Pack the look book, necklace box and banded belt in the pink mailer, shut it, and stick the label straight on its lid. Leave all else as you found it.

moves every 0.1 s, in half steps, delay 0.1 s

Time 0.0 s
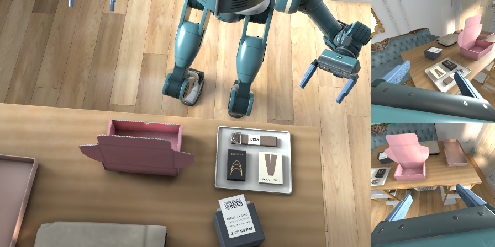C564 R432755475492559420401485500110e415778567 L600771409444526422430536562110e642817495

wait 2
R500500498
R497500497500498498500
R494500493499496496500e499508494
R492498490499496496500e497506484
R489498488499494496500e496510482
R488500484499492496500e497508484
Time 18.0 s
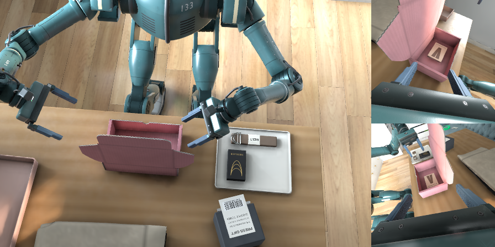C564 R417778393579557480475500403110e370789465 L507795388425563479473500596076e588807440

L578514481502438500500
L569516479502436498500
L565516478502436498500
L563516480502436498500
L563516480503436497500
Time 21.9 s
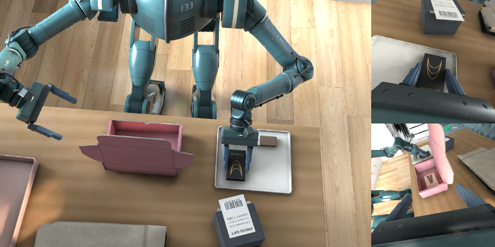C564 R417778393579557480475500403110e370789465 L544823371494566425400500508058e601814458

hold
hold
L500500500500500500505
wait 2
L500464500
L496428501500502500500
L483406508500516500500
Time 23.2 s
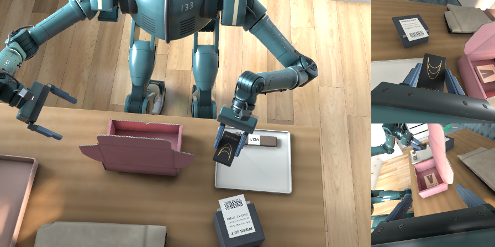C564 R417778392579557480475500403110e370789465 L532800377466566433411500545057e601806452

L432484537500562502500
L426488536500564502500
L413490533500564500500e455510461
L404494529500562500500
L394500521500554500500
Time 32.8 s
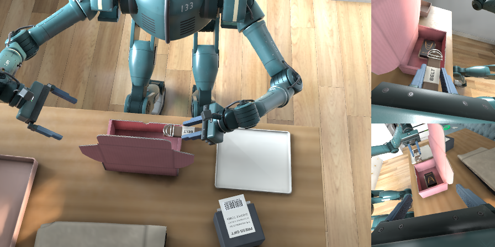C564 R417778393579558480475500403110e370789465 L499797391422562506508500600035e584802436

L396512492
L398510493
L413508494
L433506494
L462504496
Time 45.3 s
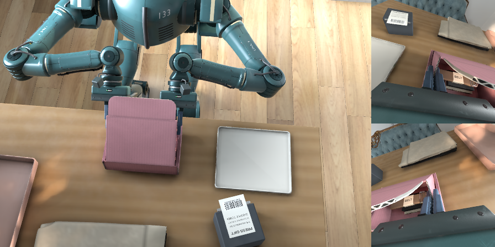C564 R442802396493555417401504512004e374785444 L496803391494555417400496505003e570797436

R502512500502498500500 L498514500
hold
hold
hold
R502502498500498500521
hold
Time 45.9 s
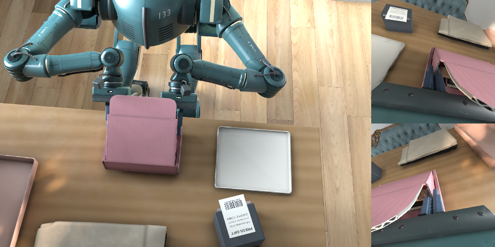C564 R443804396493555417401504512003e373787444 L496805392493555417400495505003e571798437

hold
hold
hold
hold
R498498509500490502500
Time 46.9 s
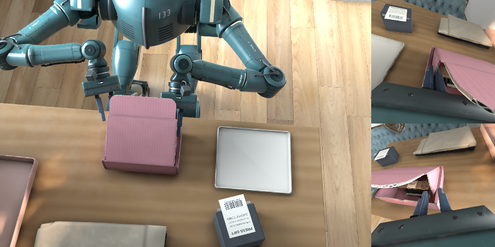C564 R441802404522556420403501474024e360787456 L496805392493555417400496506003e571798437

R473480526511458467497e424502621
R473478516518474451497
R475476507527484445500
R478476505531490444500
R484476503536492447500
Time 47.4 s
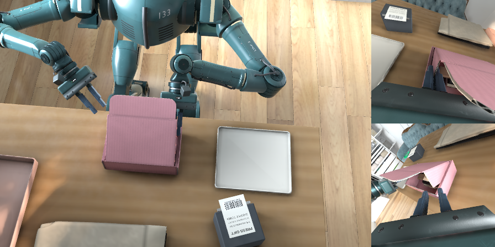C564 R434796410563549440423541452024e342789484 L496805392493556417400496506003e571798437

R490480502541494452500
R496480501546494455500
R500482502550494458500
R504484501551494460500
R508484500552494464500
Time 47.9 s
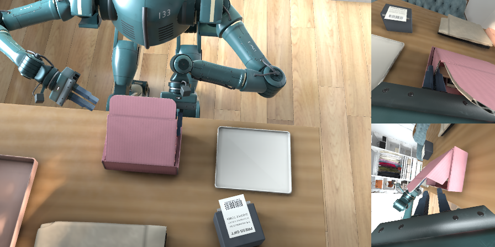C564 R432791411585536461452584474021e341792488 L496805392493556417400496506003e571798437

R510484500554494466500
R512482499554494468500
R512484497554494468500
R511484496554492468500
R511482496556492467500
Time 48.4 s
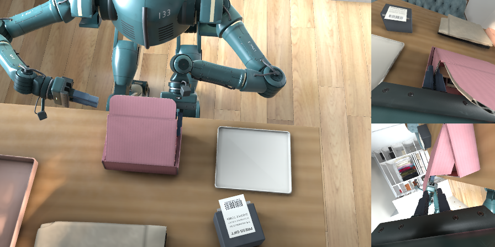C564 R435786410596521480482597518021e343795482 L496805392493556417400496506003e571798437

R511480496557494469500
R511484496551494473500
R507486496542496477500e506502489
R505490497527498484500e503502495
R502494498513498493500
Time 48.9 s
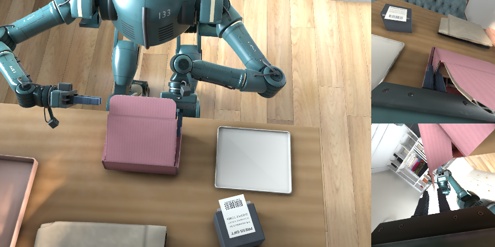C564 R438782409600502491504581559021e346798476 L496805392493556417400496506003e571798437

L500502498
R500500500500500500500
hold
hold
R516504501498500500500
R531506500496502499500
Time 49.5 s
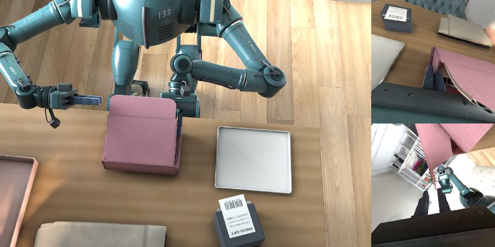C564 R438781409600500491505579562021e346799476 L496805392493556417400496506003e571798437

R539508500494502499500
R535506499494502501500
R522504499
hold
hold
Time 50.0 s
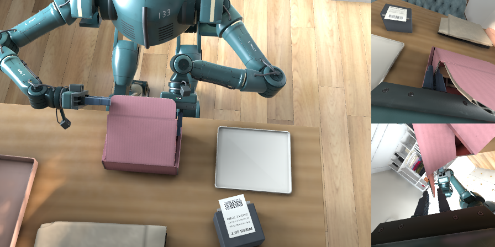C564 R446783409600500490505581558021e349800472 L496805392493556417400496506003e571798437

R498500498500500500479
hold
hold
R500502500
hold
hold
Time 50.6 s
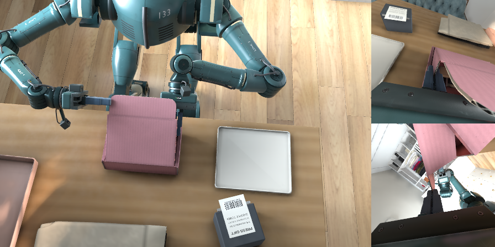C564 R446783409600500490506581558002e348800472 L496805392493556417400496506003e571798437

hold
hold
L500502498500500500521
hold
hold
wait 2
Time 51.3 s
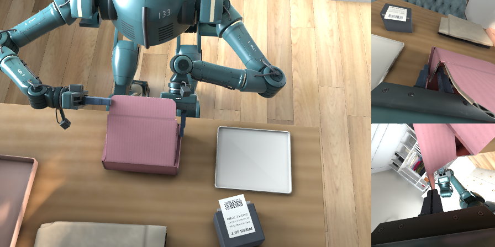C564 R446783409600500490506581558002e348800473 L496806392493556417400496506024e571798437

hold
L502496510500510498500
L504488530499528496500
L511484541499544494500
L515484542501552496500
L522486536502556498500
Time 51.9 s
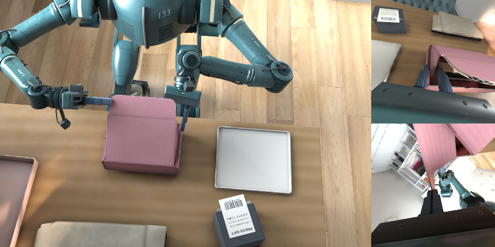C564 R446783409600500490506581558002e348800473 L497803397479555419403499524024e579797443

L528488525504558501500
R502502500492500502500 L534486505510556508540
R501508504478500503500 L539480481517552515540
R501512506466502503500 L538478459525546519540
R501514506456502503500 L530480438531542520540
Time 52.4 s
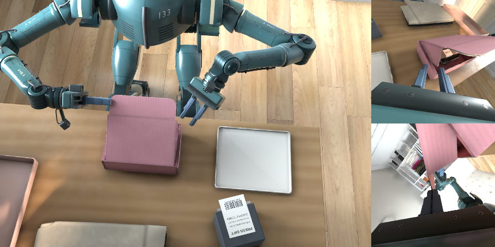C564 R446783409600500491505585552002e348801473 L505799400442559444427492568032e599793466

R501516504452500504500 L511486426535536519540
R501516504450500505500 L494492417538530514540
R500516502448502505500 L478498415539524510540
R500516502448502505500 L459504423537520508540
R500516500448502505500 L439506446530514506533
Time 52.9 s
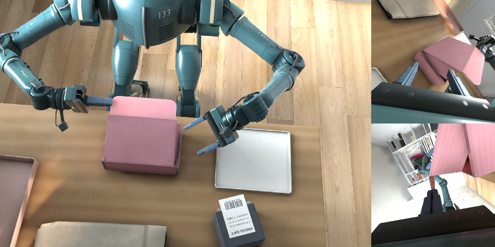C564 R446788411600500491501599512002e349806474 L507796381421559485454458578077e585796448

R498516498448502505500 L417510475519510502500
R497516497448502505500 L409512497512506499500
R499516496450500505500e504516501 L417512506508504498500
R499516494450500505500 L442506504504502499500
R501516494450500505500 L472502502
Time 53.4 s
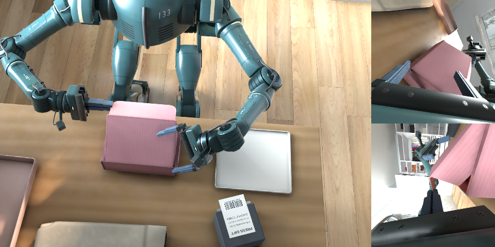C564 R446792410600500490497594467002e351812475 L487798374418558504463443573110e566795433

R500514492447502503500 L494500499500500500500
R500514490447502503500
R497512488452502504500
R498510490460502505500
R499506494470500502500
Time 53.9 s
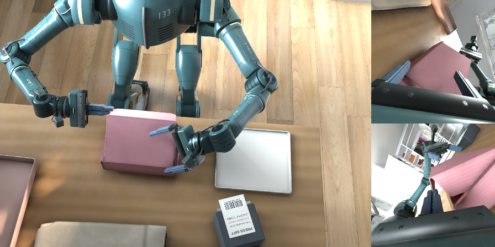C564 R446796408600500490493570429002e354818474 L483798374418558505463442573110e564795432

R499504496484500501500
hold
hold
L497518497500504500500
R500500500498500500513 L494534493500508500500
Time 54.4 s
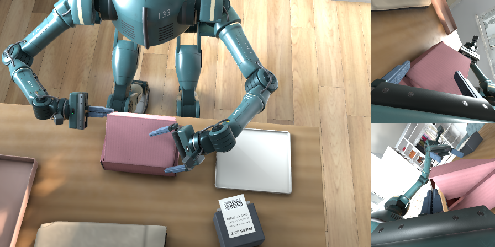C564 R446797407600500490492559420002e355819474 L483798375418558505463442573110e564795432

L495528495
R500500500
hold
R497500503502500500525
R484486520510500500500
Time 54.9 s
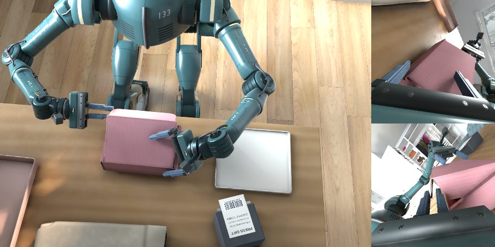C564 R446797407600500491492558419015e355819474 L482803374419558508466442574110e562797431

R469474537515502501494
R464474543502510510500
R468482542486518519500
R487488542474522530500
R508494539469524535500
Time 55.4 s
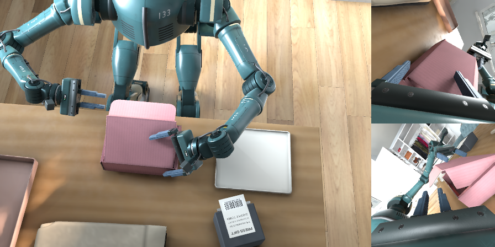C564 R439792416598507483482559421019e346811484 L483803374419558507466442574110e562797431

R529494531471524537500
R542492522477524538482
R554490513488522537500 L500502500
R566492500497522535500 L500504500
R574492490505522534500 L500506500
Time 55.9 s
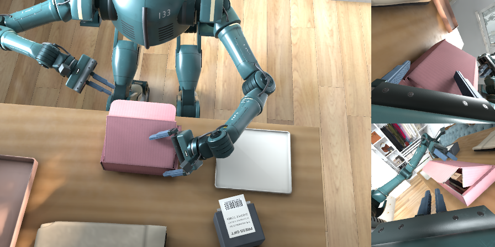C564 R447790423585533459449529419007e342796485 L483803374419558507466442574110e562797431

R583488486508526535500 L500506500500502500500
R589486485508528537500
R591486484508528539500
R588488489510526539500
R574490492509522533500
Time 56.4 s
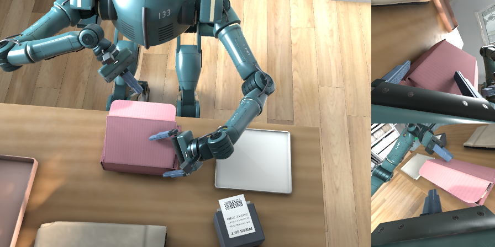C564 R469787419557560444425512435000e368781449 L482804373418557508467442574110e561797431

R554494496505518523500
R530498498503510514500
hold
hold
R500498500
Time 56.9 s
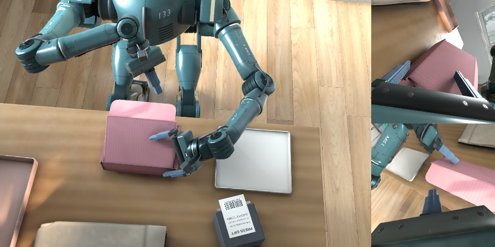C564 R481785417537572441415500447000e390767439 L483804373418557508467442574110e561797431

hold
hold
R514516481498502498500
R526532462493504495500
R521538465485504489500
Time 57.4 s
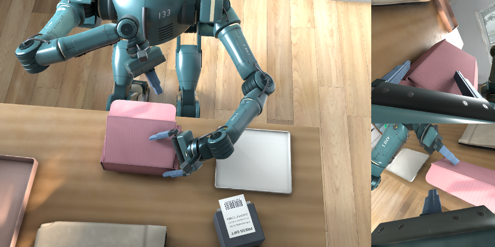C564 R482786416537571440415500447000e391768439 L482803374418557508467442574110e561797431

R508536480476502485500
R501534484471500480500
R498536480471500480500
R496534472479500486500
R494534464486500493500e478536505
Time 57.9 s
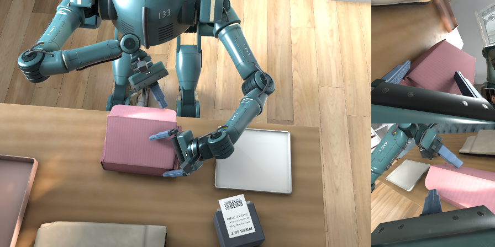C564 R485796409545552427415500448000e388779438 L483803373418557508467442574110e562797431

R494528454493502495500e487520505
R494522452e491514504
R495512466e495510503 Le502498500
R496500482e498504500
hold
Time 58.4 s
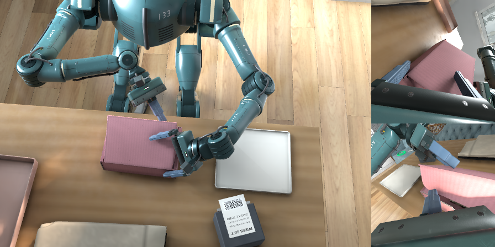C564 R484803400547545424415500448000e384785439 L482804373418557508467441574110e562797431

hold
hold
R497504495 L498510500496506499500
R494508493500504500500 L496516499490512500500
R495508495 L494518501487512499500
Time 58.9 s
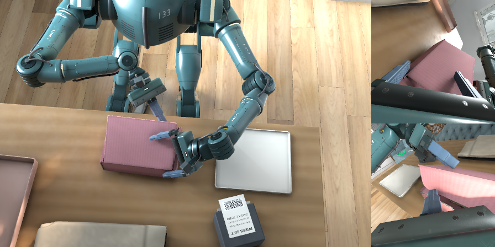C564 R484804400547545424415500448000e384786439 L482804373418556509469443576110e562797431

R495504497500504500500 L495520505487510499500
R498500498 L497520507489508498500
R498500498 L499522506489508498500
R498498500 L499520504489508498500
R498496500 L499522504491506498500
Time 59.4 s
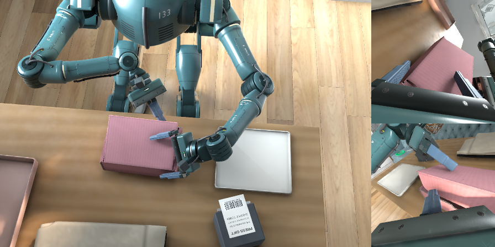C564 R483805401546546424414500449000e385787439 L481806374418556509475449582110e561799431

R498496500 L499522504491506496500
R500494502 L499522506491506496500
R500494500 L499520504
R500496498 L500512502495502497500
L500508500
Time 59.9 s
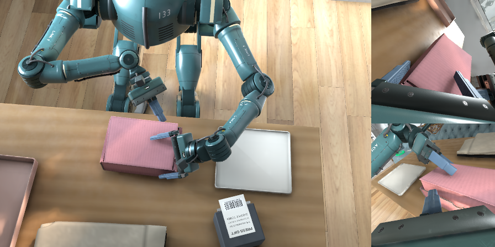C564 R484805402545545423414500449000e385787438 L481808375418556510478453585110e561800432

hold
R498496500 L500510500496502499500
R492488512502498502500 L498516500492506500500
R489478523505494503500 L498522502485510499500
R486476530505492505500 L496518501480514500500
R487480527505494505500 L496516499478516501500
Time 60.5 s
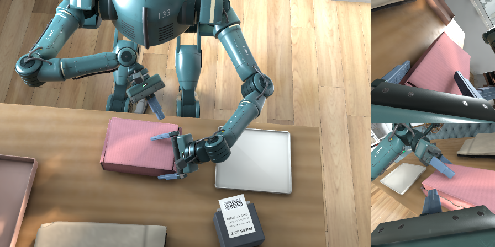C564 R482802404546547425415500448000e383785439 L481810375418557510481457589110e561801432

R493488516 L493512497480514500500
R499496504502498502500 L495510497482510502500
R500500500 L498508498490506500500
R500500500
L500508498
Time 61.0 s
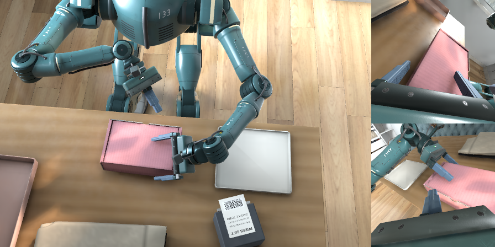C564 R481799408547550428416500445000e381782440 L480812375418557510492471595110e560803432

hold
R496498499 L500504498
R472490502 L500484498
R446480506e446484532 L502460500498500498460
R436474508 L514438499498500500460
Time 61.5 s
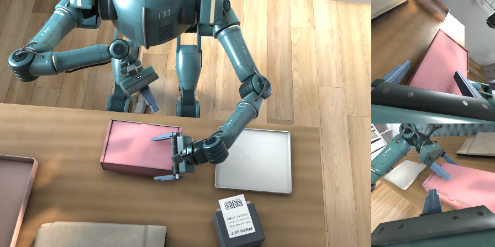C564 R477798409547550428416500445000e379782441 L480810374419557510492471595110e560802431

R444476508 L526434496498500500460
R466486505 L529440494500500500460
R488496503 L524454497500500500460
L514476499500500500460
L506492499500500500460
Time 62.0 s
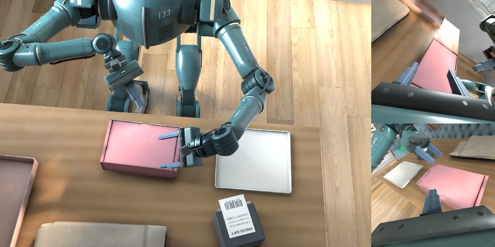C564 R467794410548550428416500445000e368779449 L485795374419557510492472596069e561794430

L500500498500500500464
hold
hold
hold
hold
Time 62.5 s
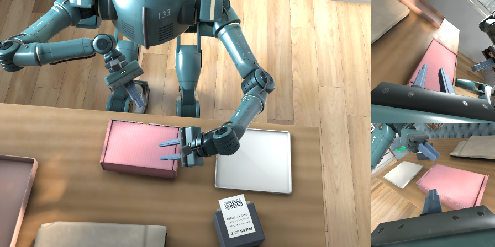C564 R467794410548550428416500445000e368779449 L486795374419557510492472596029e561793430

L496494501499498504500
L491484498499498513500
L489472496498496521500e509504504
L487462495498492527500e515502505
L487450495497490533500e521506510
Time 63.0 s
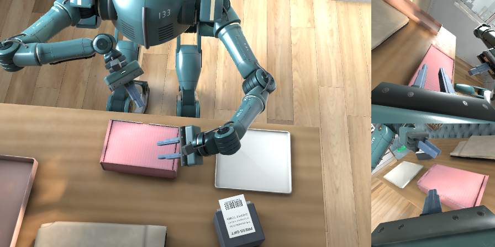C564 R467794410548550428416500445000e368779449 L484791373413548507492472596029e562794431

L486438491498488539500e519510510
L492424490500486545500e519512510
L501416485503482551500e524516515
L512408481506478556500e529514518
L526404478508476558500e529512518
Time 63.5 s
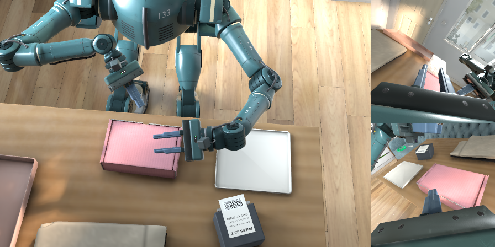C564 R467794410548550428416500445000e368779449 L482771370401510494491469595029e567797434

L541404473513472559500e531512522
L556410467519470559500e532514524
L569420460525468558500e532512526
L582436456530466555500e533512528
L592454453536464552500e533512530
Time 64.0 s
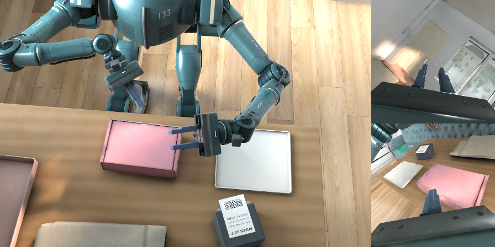C564 R467794410548550428416500445000e368779449 L496748362414463465488448585029e575800440

L594478451541464548500e531512530
L594502451544466544500e529510529
L591524456547468539500
L584544463552470532500
L574560472555472527500e527502531
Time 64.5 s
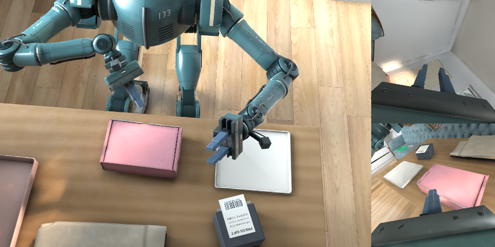C564 R467794410548550428416500445000e368779449 L521747350449457426494416553029e584802448

L562570483552476522500e520508526
L551584491553480517500e517504523
L543584501550484512500e520498524
L533580509547486508500e517496521
L524574515542490505500e514498519
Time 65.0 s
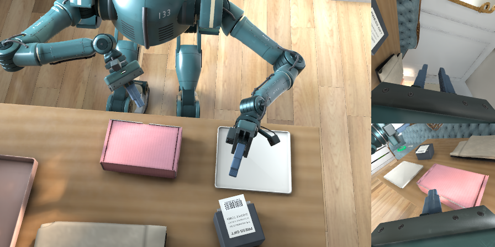C564 R467794410548550428416500445000e368779449 L535767347470491405503400508029e590803455

L516566519538492504500e512498516
L512556520531494501500e509498512
L508544517525496501500
L507532513516498501500
L504518507510500500500
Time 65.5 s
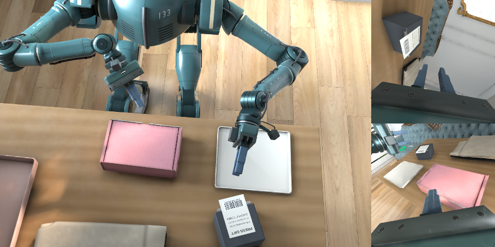C564 R467794410548550428416500445000e368779449 L539782352475519405506402479029e593802459

L501506504504500499500
L500500500
hold
hold
R486500485500492502500 L501528496
R473500469500484502500 L502558491500498500500
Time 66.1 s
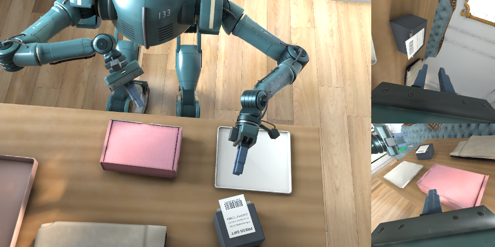C564 R467794410548550428416500445000e368779449 L539784353476521405506403477029e594802460

R462498459503480503500 L502576489
R460496456503478503500 L501578487
R455496450503476503500 L501566484
R452498449503474503500 L498546480500498500500
R455496452503474503500 L496528474
